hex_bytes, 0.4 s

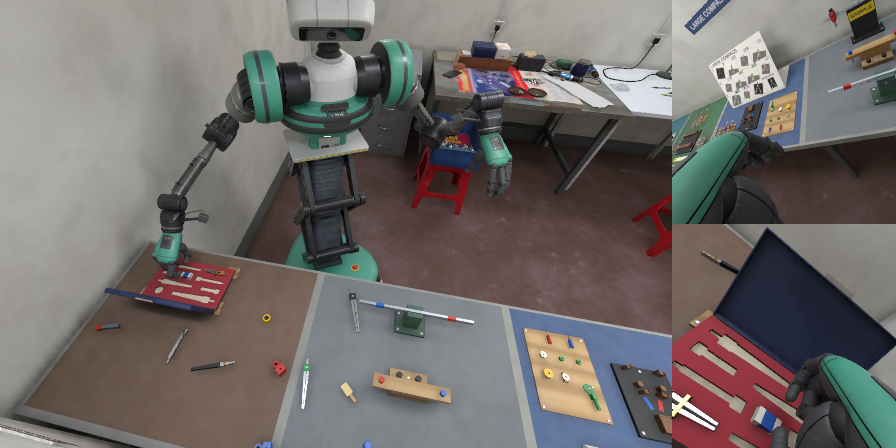R -476 830 537, 2 100 -2, -19 -1 -98, 15, tips 17 26 107, 17 69 108, 6 43 74, -10 40 66, -21 39 59. L 443 573 694, 0 100 -1, -31 1 95, 96, tips 15 12 123, 21 -106 124, 4 -106 125, -13 -107 122, -28 -104 102. Base. Camera 1659, 2 74 67, 100 -2 0

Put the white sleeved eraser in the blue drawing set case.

8137F0859800800800D68800800800800800800800800800800800800800800800800800800800800800000800800800800800800800800800800800800800800800800800800
